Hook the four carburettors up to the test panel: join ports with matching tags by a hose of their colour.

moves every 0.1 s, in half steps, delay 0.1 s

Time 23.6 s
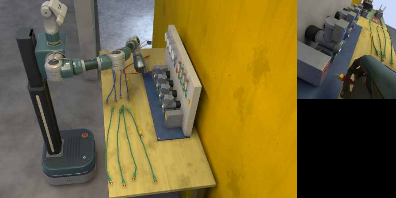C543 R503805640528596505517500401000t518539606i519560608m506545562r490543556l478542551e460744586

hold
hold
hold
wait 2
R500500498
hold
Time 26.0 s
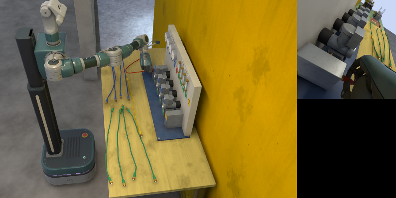C543 R511804642517599503515500401000t517539605i518560608m506545562r490543556l478542551e455746597

hold
R504498500
hold
R500498500
R496498500500498500500
R496498498
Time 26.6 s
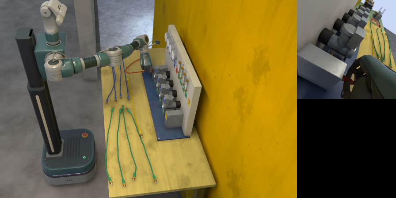C543 R511804642517599503516500401000t517539605i518560608m506545562r490543556l478542551e455746597

hold
hold
Rt502515491i503484491
Rt501505497i501494497
Rt500499500i501500500
Rt500499500i500501500
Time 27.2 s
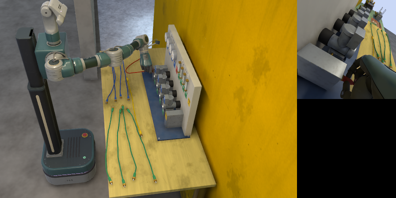C543 R511804642517599503516500401000t518538606i518560608m506545562r490543556l478542551e455745596

R498500500t500498500i500502500
Rt500498500i500502499
Rt500497501i500502500
Rt500498500
Rt500497500i499500500m500499504r500498504l500499503
